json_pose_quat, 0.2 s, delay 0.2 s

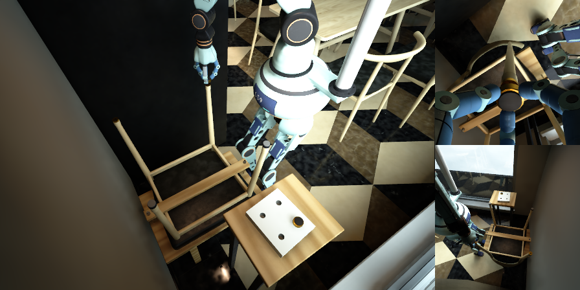R 244 -193 123, 0 0 -100, -46 89 0, 25, tips 0 -18 146, 20 11 146, -18 11 146. Base. Camera 619 564 740, -29 -53 -79, -86 51 -2
{"arm": {"position": [0.244, -0.193, 0.123], "rotation": [0.001, -0.235, 0.972, 0.000], "gripper": 0.025, "thumb": [0.000, -0.018, 0.146], "index": [0.020, 0.011, 0.146], "middle": [-0.018, 0.011, 0.146]}, "base": [0.000, 0.000, 0.000]}

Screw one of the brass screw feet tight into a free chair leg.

{"arm": {"position": [0.243, -0.193, 0.112], "gripper": 0.011, "thumb": [0.000, -0.006, 0.140], "index": [0.003, 0.001, 0.137], "middle": [-0.002, 0.003, 0.138]}}
